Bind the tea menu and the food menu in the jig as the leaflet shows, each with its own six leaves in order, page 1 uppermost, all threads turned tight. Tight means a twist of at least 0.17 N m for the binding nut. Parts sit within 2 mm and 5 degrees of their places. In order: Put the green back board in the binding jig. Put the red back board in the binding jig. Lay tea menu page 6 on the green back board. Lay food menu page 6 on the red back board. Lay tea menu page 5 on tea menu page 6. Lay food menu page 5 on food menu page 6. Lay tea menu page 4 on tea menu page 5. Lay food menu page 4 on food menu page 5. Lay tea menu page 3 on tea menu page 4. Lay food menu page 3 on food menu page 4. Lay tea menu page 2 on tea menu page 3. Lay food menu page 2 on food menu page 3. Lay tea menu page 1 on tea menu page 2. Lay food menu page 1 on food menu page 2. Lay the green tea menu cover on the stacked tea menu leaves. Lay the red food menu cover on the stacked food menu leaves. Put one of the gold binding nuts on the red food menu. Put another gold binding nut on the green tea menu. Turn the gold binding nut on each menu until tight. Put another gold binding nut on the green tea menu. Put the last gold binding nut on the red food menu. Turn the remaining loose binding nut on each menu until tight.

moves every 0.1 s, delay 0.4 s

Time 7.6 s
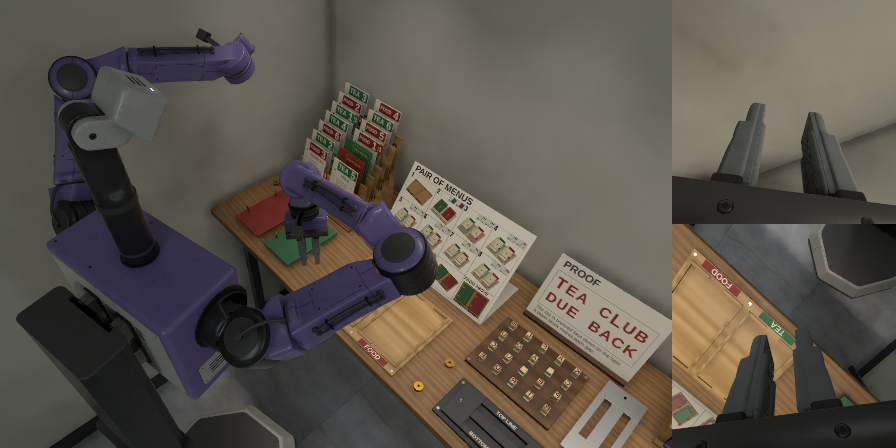C546 R487721431507597478400506493020e530654375 L435651560485527595575440529031e365630478

L524511498507517519500
L525513495507517519500
L526516492506517519500
L526517490506517519500
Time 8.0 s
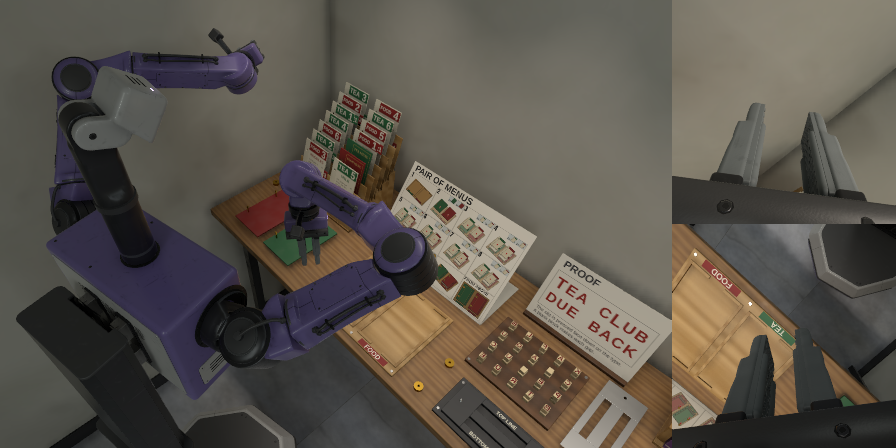C546 R487721431507597478400506493020e530654375 L443652562498518598590457510031e366631479

L526518490506517519500
L526518490506517519500
L526518490506517519500
L526518489506517519500
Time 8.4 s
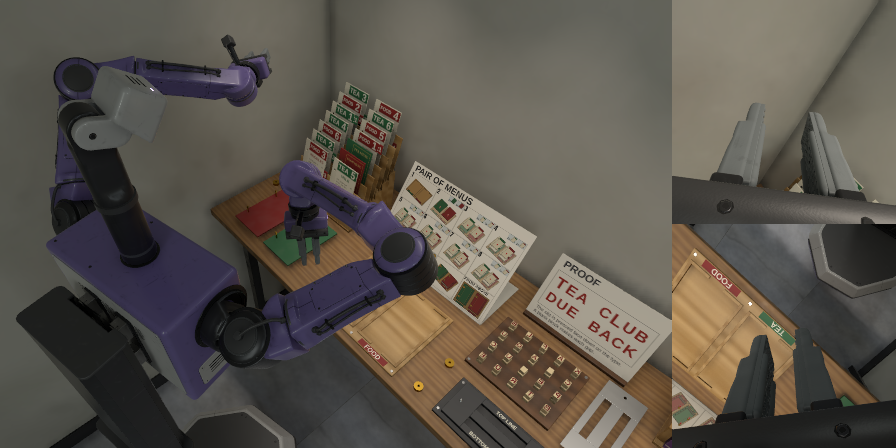C546 R487721431507597478400506493020e530654375 L451656561514512598597477489031e366632480

L526518489506517519500e504500501
L526518489506517519500
L525520487506517519500
L522523484506517519500
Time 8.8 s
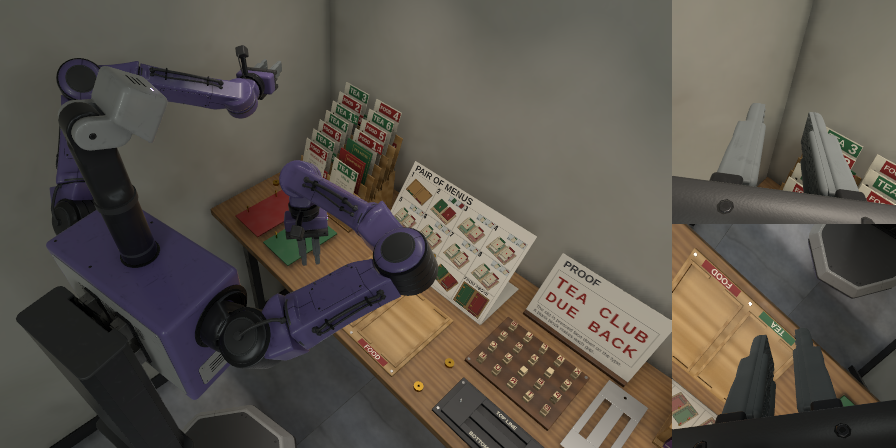C546 R487721431507597478400506493020e530654375 L459662557530510595596499470031e366633481

L516522484505515516500
L509515489504510510500
L504507494
hold
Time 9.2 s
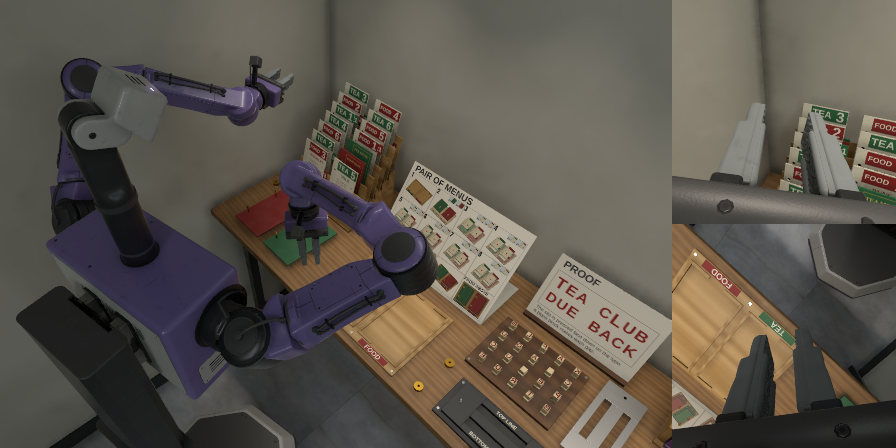C546 R487721431507597478400506493020e531654375 L468668553545511589586521454031e368633482

hold
hold
L504509493501506506500
L509519485503511512500
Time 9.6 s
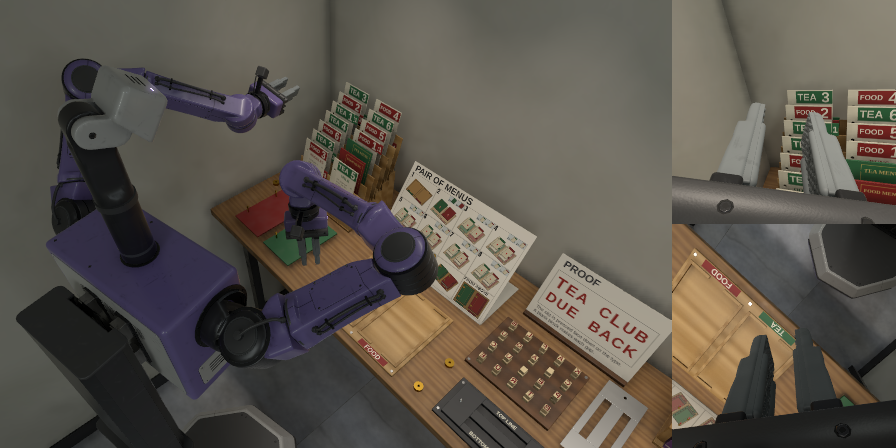C546 R487721431507597478400506493020e531654375 L471673550553513584578533446031e367634482

L512527479505516516500
L513530476506517518500
L514531476506518518500
L514531475507518518500
L513532475506518518500
